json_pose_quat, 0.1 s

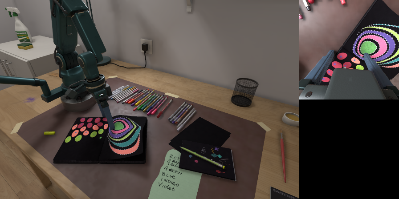R 215 -35 20, 12 4 -99, 90 -42 10, 80. Camera 626 -341 434, -48 68 -56, 82 57 -2
{"arm": {"position": [0.215, -0.035, 0.020], "rotation": [0.018, 0.841, 0.538, 0.061], "gripper": 0.080}}

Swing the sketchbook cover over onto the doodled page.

{"arm": {"position": [0.211, -0.035, 0.013], "rotation": [0.003, 0.842, 0.537, 0.050]}}
